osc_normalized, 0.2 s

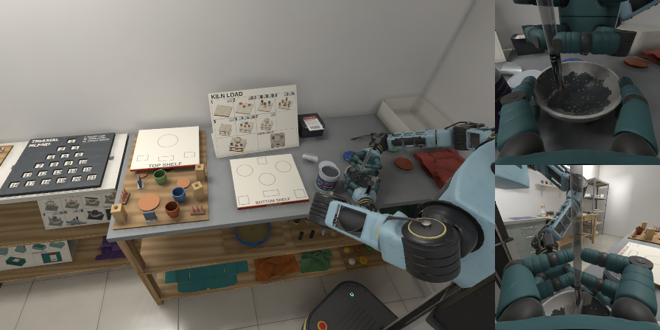R 385 -158 141, -22 98 0, 98 22 0, 4, tips 19 -10 108, 19 10 108, -19 10 108, -19 -10 108. L 375 -194 51, 61 -77 -21, -79 -62 0, 112, tips 19 66 132, 19 -66 131, -19 -66 131, -19 66 131. Base. Camera 102 667 918, 53 -45 -72, -63 -78 2

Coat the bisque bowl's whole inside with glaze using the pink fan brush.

[-0.120, -0.032, 0.006, 0.000, 0.000, 0.000, 1.00, 0.000, 0.000, 0.000, 0.000, 0.000, 0.000, 0.000, 0.000, 0.000, 0.000, 0.000, 0.000, 0.000, 0.000, 0.000, 0.000, 0.000, 0.000, -1.00, 0.000, 0.000, 0.000, 0.000, 0.000, 0.000, 0.000, 0.000, 0.000, 0.000, 0.000, 0.000, 0.000, 0.000, 0.000]
